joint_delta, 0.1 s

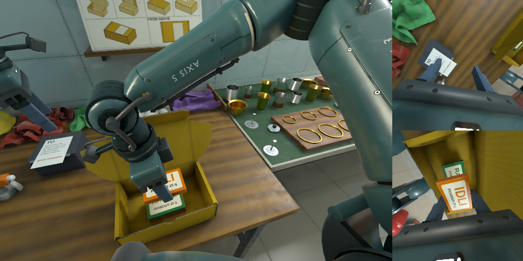R joints 123 9 -113 112 -63 76 0, 331 -28 111, -1 -21 -98, 100 0 -1, 59. L joints 127 38 -120 85 -57 77 -32, 526 200 211, 9 -17 -98, -94 -35 -3, 73. Torso joints 261. Base. Camera 110 -28 439, 72 -25 -64, -33 -95 0

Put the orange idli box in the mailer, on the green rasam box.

R475488478506470473518499 B500500500
